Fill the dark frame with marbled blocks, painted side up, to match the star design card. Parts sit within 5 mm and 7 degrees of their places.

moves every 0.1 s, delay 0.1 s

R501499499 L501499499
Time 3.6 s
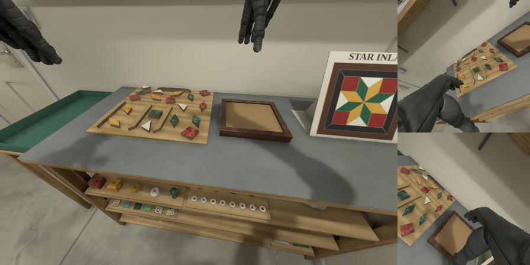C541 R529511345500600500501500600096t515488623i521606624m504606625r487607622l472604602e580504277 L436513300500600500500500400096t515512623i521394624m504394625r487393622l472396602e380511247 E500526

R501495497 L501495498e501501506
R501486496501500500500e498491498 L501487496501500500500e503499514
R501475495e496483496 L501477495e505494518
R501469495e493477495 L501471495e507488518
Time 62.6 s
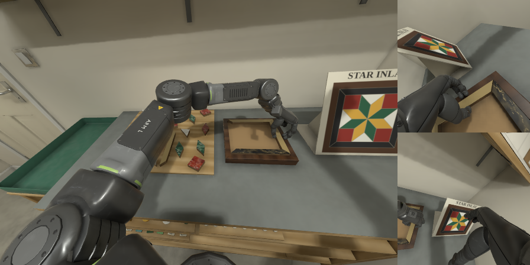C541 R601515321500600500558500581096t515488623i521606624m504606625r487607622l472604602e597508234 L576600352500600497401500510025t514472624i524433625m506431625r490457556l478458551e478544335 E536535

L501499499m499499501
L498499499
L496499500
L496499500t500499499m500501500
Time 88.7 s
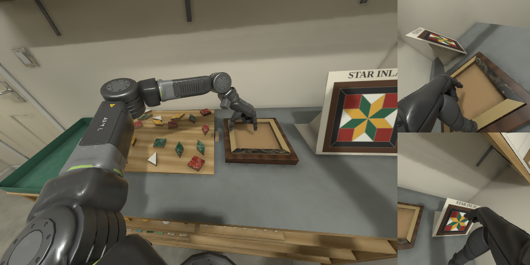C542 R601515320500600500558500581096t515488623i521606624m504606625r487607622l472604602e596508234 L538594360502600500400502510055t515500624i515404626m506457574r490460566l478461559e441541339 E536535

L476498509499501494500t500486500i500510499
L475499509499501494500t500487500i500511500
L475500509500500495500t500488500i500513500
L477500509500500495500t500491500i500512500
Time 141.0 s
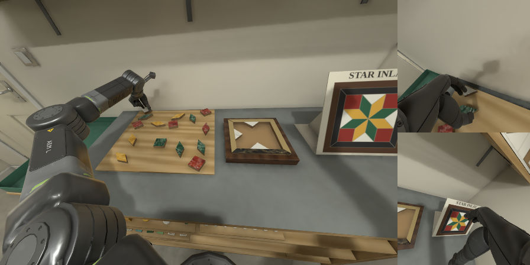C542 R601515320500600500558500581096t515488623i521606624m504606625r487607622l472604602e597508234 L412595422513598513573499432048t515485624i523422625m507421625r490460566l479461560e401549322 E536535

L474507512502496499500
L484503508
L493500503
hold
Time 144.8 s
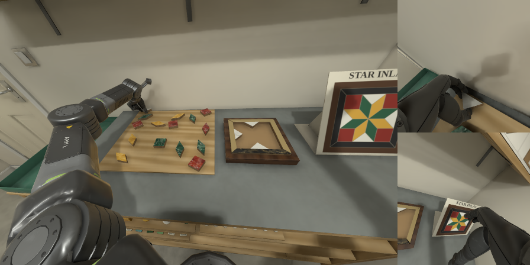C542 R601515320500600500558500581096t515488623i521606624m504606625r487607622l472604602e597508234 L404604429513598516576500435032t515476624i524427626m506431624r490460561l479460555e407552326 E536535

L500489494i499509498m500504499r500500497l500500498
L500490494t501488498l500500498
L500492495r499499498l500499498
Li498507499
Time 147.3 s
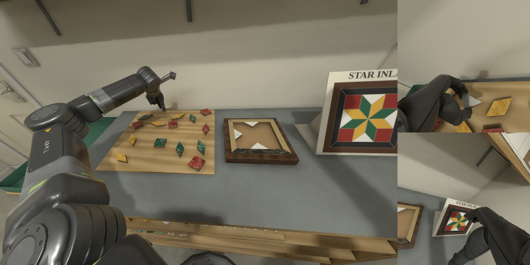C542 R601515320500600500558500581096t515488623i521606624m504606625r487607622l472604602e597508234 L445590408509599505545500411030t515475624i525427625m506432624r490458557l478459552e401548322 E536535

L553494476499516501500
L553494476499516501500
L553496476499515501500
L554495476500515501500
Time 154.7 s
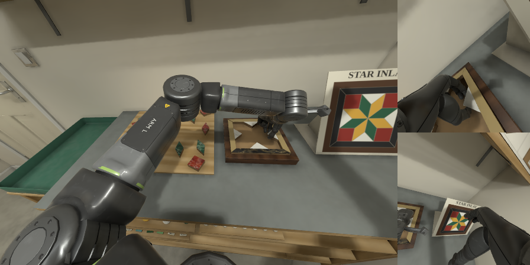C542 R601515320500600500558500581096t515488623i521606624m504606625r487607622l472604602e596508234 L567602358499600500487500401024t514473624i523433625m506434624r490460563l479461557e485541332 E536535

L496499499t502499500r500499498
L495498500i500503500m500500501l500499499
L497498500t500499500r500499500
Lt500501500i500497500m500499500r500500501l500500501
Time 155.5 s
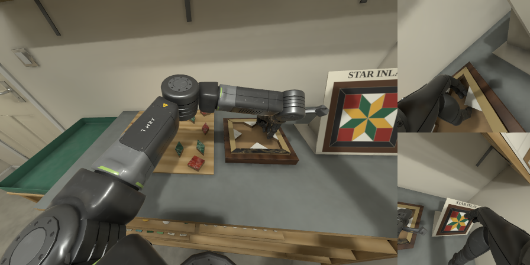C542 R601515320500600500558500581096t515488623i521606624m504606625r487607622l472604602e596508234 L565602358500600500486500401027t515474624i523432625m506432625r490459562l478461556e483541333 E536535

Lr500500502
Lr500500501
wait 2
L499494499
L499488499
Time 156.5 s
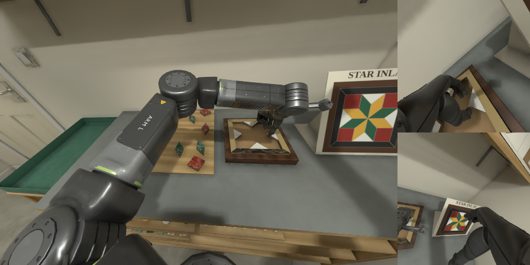C542 R601515320500600500558500581096t515488623i521606624m504606625r487607622l472604602e596508234 L565596358500600500486500401030t515475624i523431625m506431625r491460566l479461559e483537332 E536535

L499492500
hold
hold
hold
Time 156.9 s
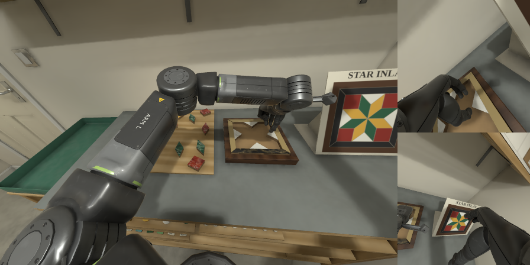C541 R601515320500600500558500581096t515488623i521606624m504606625r487607622l472604602e596508234 L565592358500600500486500401030t515475624i523431625m506431625r491460566l479461559e483536332 E536535

Lt500501501i500498501
Lt500509502i499489502m499508496
Lt500518502i497480502m499519479
Lt500529499i495474499m500524461
Lt501524498i495478497m500515460
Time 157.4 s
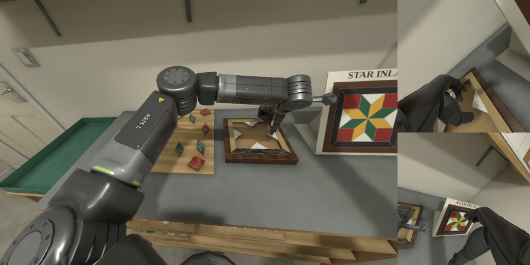C541 R601515320500600500558500581096t515488623i521606624m504606625r487607622l472604602e596508234 L565592358500600500486500401043t515489626i521414628m505447610r491460566l479461559e482536332 E536535

Li495486497m501505477
Lt500509498i497492498m501502491
Lm500500495
hold
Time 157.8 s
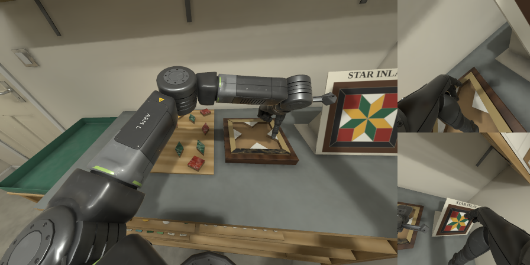C541 R601515320500600500558500581096t515488623i521606624m504606625r487607622l472604602e596508234 L565592358500600500486500401069t515510624i516395624m506457578r491460566l479461559e482536332 E536535

hold
hold
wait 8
L492496501500502500500t500490502i499511502
L483494502500504500500t500485501i499516500
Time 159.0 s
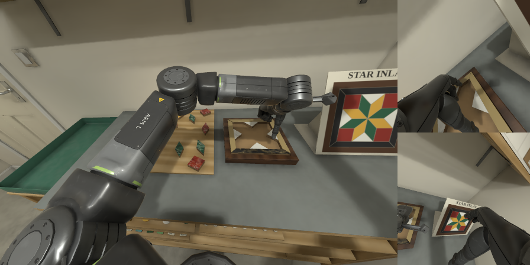C541 R601515320500600500558500581096t515488623i521606624m504606625r487607622l472604602e596508234 L565592358500600500486500401071t515511623i516395624m506456574r491460566l479461559e482536332 E536535

L471490505500506500500t500486499i500515497
L461488508500508500500t500490493i500512489
L450487511500511500500t500493492i500505493e442495511
L445487512500513500500i500503493e435497508
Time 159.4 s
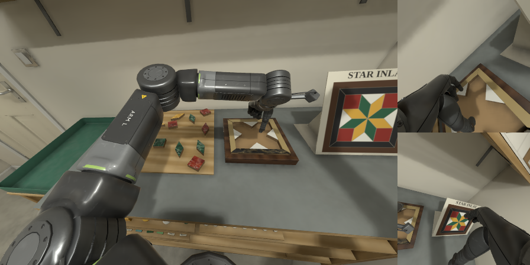C541 R601515320500600500558500581096t515488623i521606624m504606625r487607622l472604602e596508234 L553588361499600500477500403042t515493620i515416618m506456574r491460566l479461559e470534336 E536535

L442488512499513500500t500496494e434499504
L442490513499512500500t500496498i500503499m500500499l500499500e434504499
L443492513499512500500t500499497i500500499m501500500e437509494
L443493513500512500500e439512490
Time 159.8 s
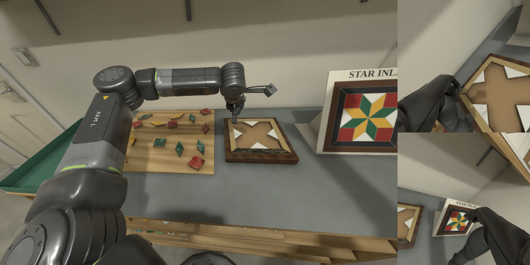C542 R601515320500600500558500581096t515488623i521606624m504606625r487607622l472604602e596508234 L530584366500600500460500408036t515488614i515419614m506456574r491460566l479461559e443533337 E536535

L442495513500511500500e441514486
L443496514500511500500e445515482
L442497515500511500500e448516479
L443500514500511501500e454517478
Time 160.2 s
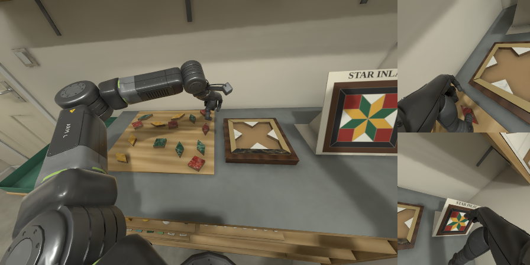C542 R601515320500600500558500581096t515488623i521606624m504606625r487607622l472604602e597508234 L506583372500600500445500416037t515489613i515418613m507456574r491460566l479461559e419539332 E536535

L443500514500510501500
L442502514500510501500
L443504515500509500500
L444505515500508500500
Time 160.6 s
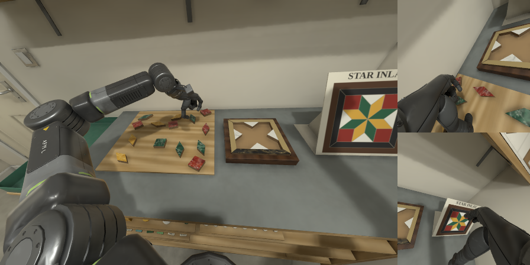C541 R601515321500600500558500581096t515488623i521606624m504606625r487607622l472604602e597508234 L483584379500600500434500425037t515489613i515418613m507456574r491460566l479461559e401546322 E536535

L443506515500508500500
L443507514500508500500
L443508514500507501500
L444509514500506501500
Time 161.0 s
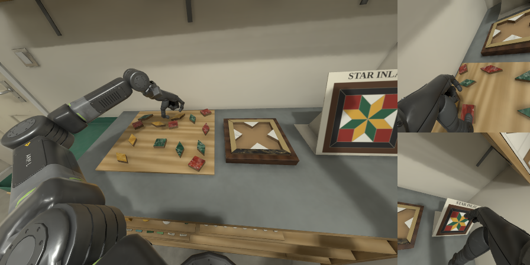C541 R601515321500600500558500581096t515488623i521606624m504606625r487607622l472604602e597508234 L460587385501600500426500433037t515489613i515418613m507456574r491460566l479461559e391552313 E536535

L444511514500506501500
L444511514500506500500
L445512514500505500500
L445513513500504500500
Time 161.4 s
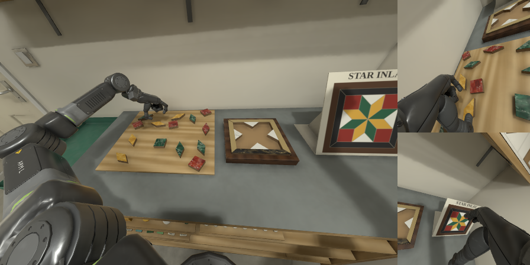C541 R601515321500600500558500581096t515488623i521606624m504606625r487607622l472604602e597508234 L437592391500600499421500439037t515489613i515418613m507456574r491460566l479461559e387554308 E536535

L445514513
L445515512501502501500
L451514511
L458512509
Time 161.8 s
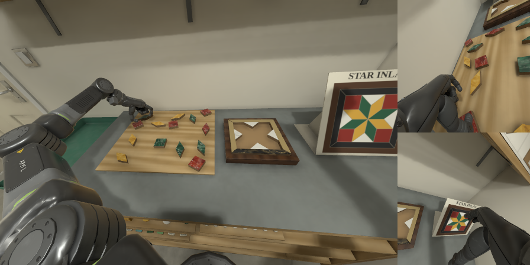C541 R602515321500600500558500581096t515488623i521606624m504606625r487607622l472604602e598508234 L415599397500600500419500442037t515489613i515418613m507456574r491460566l479461559e388555308 E536535

L469508506
L480504503
L491501501
hold
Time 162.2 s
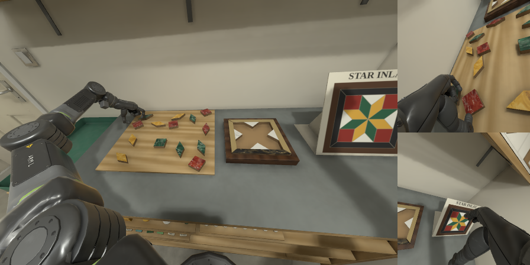C541 R602515321500600500558500581096t515488623i521606624m504606625r487607622l472604602e598508234 L403602399500600500419500442037t515489613i515418613m507456574r491460566l479461559e390554311 E536535

hold
L500498498
hold
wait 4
L502498498
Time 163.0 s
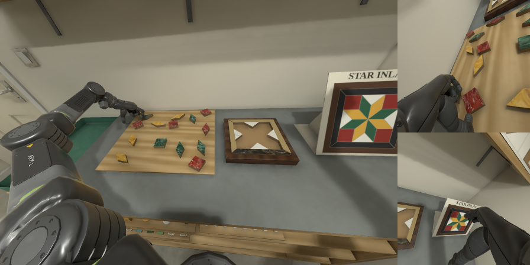C541 R602515321500600500558500581096t515488623i521606624m504606625r487607622l472604602e598508234 L403602400500600500419500442037t515489613i515418613m507456574r491460566l479461559e390554312 E536535

hold
hold
hold
L502501496
L505505493
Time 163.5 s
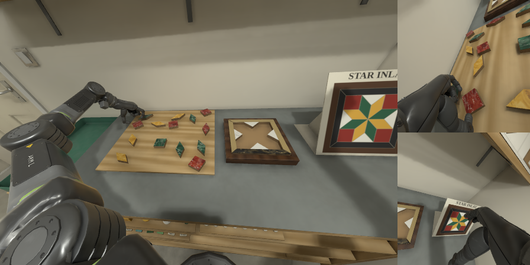C541 R602515321500600500558500581096t515488623i521606624m504606625r487607622l472604602e598508234 L403602399500600500419500442037t515489613i515418613m507456574r491460566l479461559e390554312 E536535

L505510492
L504513493
L503512496
L501509497
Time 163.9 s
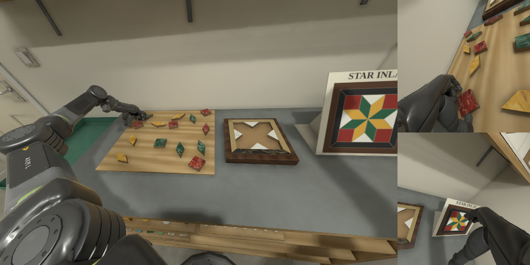C541 R602515321500600500558500581096t515488623i521606624m504606625r487607622l472604602e598508234 L405606397500600500419500442037t515489613i515418613m507456574r491460566l479461559e388555309 E536535

L500504498
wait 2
Lt500497496i500503496
Lt501495494i501505495
Lt501495495i501505496
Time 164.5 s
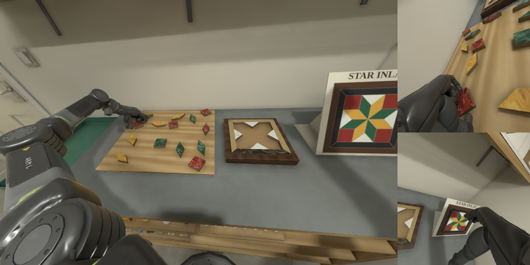C541 R602515321500600500558500581096t515488623i521606624m504606625r487607622l472604602e598508234 L405609397500600500419500442036t515488612i515419612m507456574r491460566l479461559e388555309 E536535

Lt501496497i501504498
Lt500499500i500501500
Lt500495500i501505499m500500498r500500498l500500498
Lt500491499i501510498m500500497r500500497
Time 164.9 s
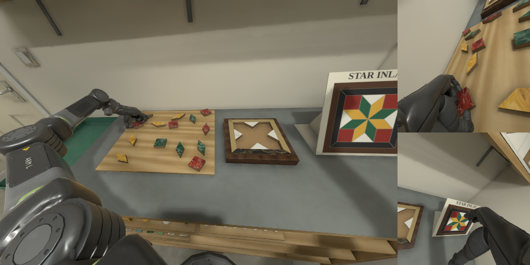C541 R602515321500600500558500581096t515488623i521606624m504606625r487607622l472604602e598508234 L405609397500600500419500442029t517483607i516422608m507456574r491460566l479461559e388555309 E536535

Lt500489498i501511497m500500497l500500497
Lt501487497i502512496m500500497r500500497
L501495499t501487496i502512496m500500497r499500497l501499498
L501492499m500500497l501499498
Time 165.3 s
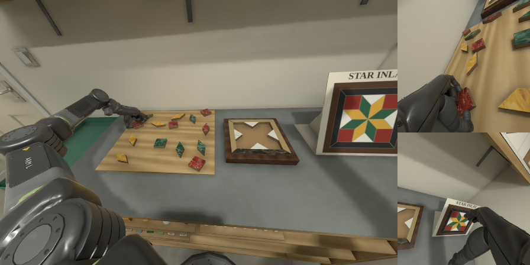C541 R602515321500600500558500581096t515488623i521606624m504606625r487607622l472604602e598508234 L405609397500600500419500442027t516482607i516424608m507456571r491460562l479461556e388555309 E536535

L501489499m500500497r500500497l500499498
L500488498
L500489498m500500497r500499497l500500498
L500490498
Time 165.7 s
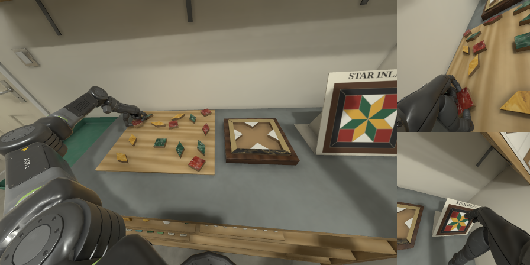C541 R602515321500600500558500581096t515488623i521606624m504606625r487607622l472604602e598508234 L405606397500600500419500442027t517482607i516423608m507456567r490460559l479459554e388555309 E536535

Lm500500497l500499498
L500496499
Lm500499498r500499499
L501498499
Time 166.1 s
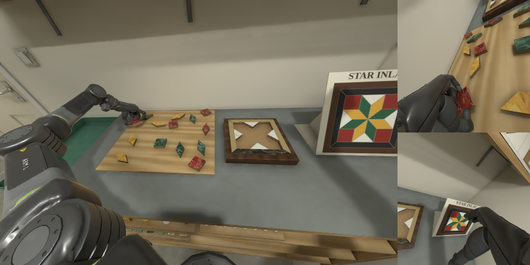C541 R602515321500600500558500581096t515488623i521606624m504606625r487607622l472604602e598508234 L405604397500600500419500442027t517482607i516423608m507456564r490459557l478459552e388555309 E536535

hold
Lr499499499l500500499
hold
hold
L504493498
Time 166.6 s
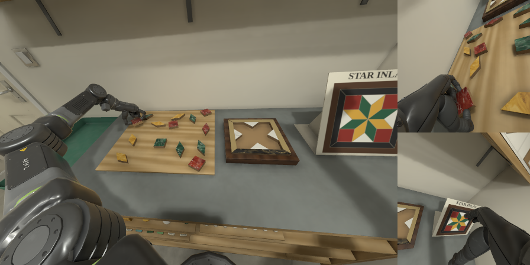C541 R602515321500600500558500581096t515488623i521606624m504606625r487607622l472604602e598508234 L405604397500600500419500442028t517482607i516423608m507455563r490458556l478458551e388555309 E536535

L510488497500499500500
L522484495500496500500
L534485493500494500500
L545486491500492500500
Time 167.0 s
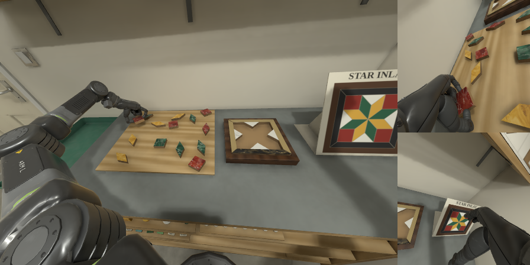C541 R602515321500600500558500581096t515488623i521606624m504606625r487607622l472604602e598508234 L411600396500600500421500439028t517482607i516423608m507455563r489458556l478458551e387555307 E536535

L551487490500491500500
L555488489500490500500
L556489489500489499500
L556490489500489499500
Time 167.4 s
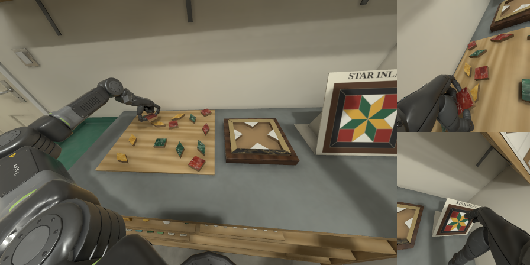C541 R602515321500600500558500581096t515488623i521606624m504606625r487607622l472604602e597508234 L432595393499600500429499429028t517482607i516423608m507455563r489458556l478458551e385555306 E536535

L556491488500489499500
L556492488500489500500
L556493488500489500500
L556494488500488500500
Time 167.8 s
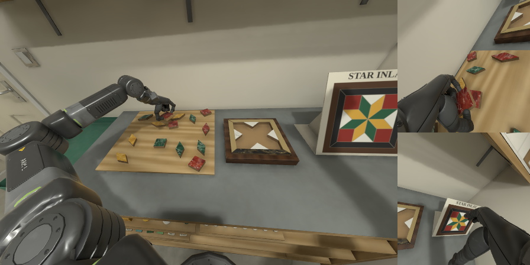C541 R601515321500600500558500581096t515488623i521606624m504606625r487607622l472604602e597508234 L454592388500600500441500419028t517482607i516423608m507455563r489458556l478458551e388554310 E536535

L556494488500488499500e522493525
L556495488500488499500e528490527
L555496489500489500500
L556499488500489500500
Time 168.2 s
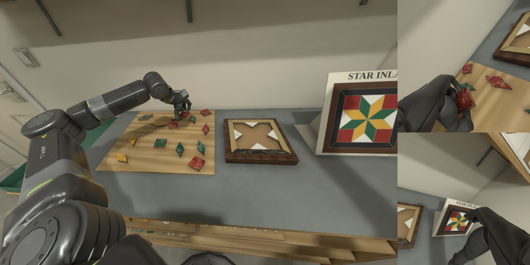C541 R601515321500600500558500581096t515488623i521606624m504606625r487607622l472604602e597508234 L477591384500600500455500411028t517482607i516423608m507455563r489458556l478458551e398551319 E536535

L557500488500489500500
L556501488501489500500
L556502489501489500500
L556504490500489500500e554493522
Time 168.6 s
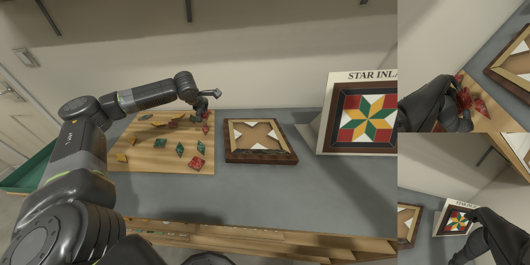C541 R601515321500600500558500581096t515488623i521606624m504606625r487607622l472604602e597508234 L500592380500600500469500405028t517482607i516423608m507455563r489458556l478458551e414548331 E536535

L556505490500490500500e556492518
L555507490500491500500
L554508490501491500500
L548509492501493500500
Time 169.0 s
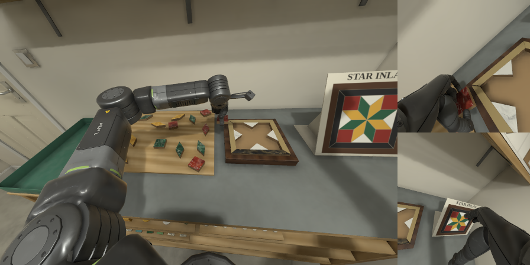C541 R601516321500600500558500581096t515488623i521606624m504606625r487607622l472604602e597508234 L522595377500600500483499401028t517482607i516423608m507455563r489458556l478458551e436546339 E536535

L540508494500495500500
L528506496500497500500
L518504496
L509501497
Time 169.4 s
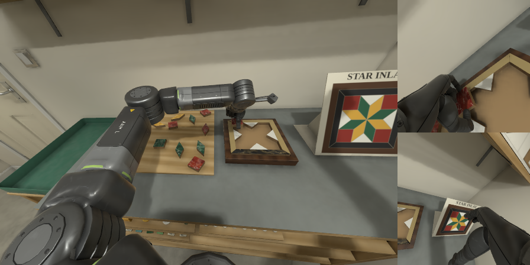C541 R601516321500600500558500581096t515488623i521606624m504606625r487607622l472604602e597508234 L537598375499600500490500401028t517482607i516423608m507455563r489458556l478458551e454548340 E536535

L503500498500500499500
hold
hold
hold
